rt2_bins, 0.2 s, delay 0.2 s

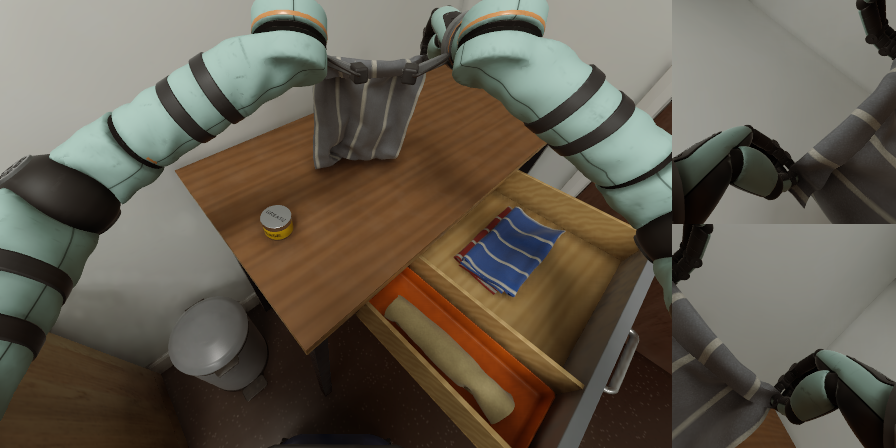R 719 -155 362, 64 0 -77, 77 0 64, 0, tips 14 36 102, 18 48 104, 4 48 104. L 720 34 363, 64 0 -76, -76 0 -64, 0, tips 14 -34 103, 18 -47 105, 4 -47 105. Base. Head 0 36. Camera 216 0 529, 63 0 -77, 0 -100 0

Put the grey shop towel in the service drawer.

0 115 127 116 128 133 128 255 128 128 128 128 128 128 128 128 128 115 128 115 128 132 128 255 128 128 128 128 128 128 128 128 128 128 128 128 128 128
